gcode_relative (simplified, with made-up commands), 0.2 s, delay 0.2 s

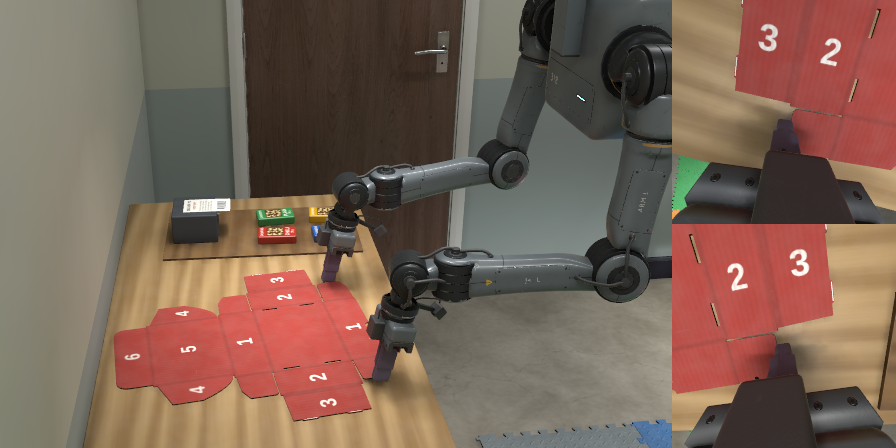R 529 -172 20, 23 2 -97, 12 -99 1, 0. L 482 216 20, 22 4 -97, 13 -99 -2, 0. Base. Camera 752 1520 948, -13 -90 -42, -99 14 1

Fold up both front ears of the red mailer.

T1 G91 G1 X-38.1 Y-8.7 Z-2.3 A0.3 B0.0 C-2.8 S0.0
T2 G91 G1 X-20.4 Y-8.2 Z-3.2 A0.3 B0.1 C-2.9 S0.1
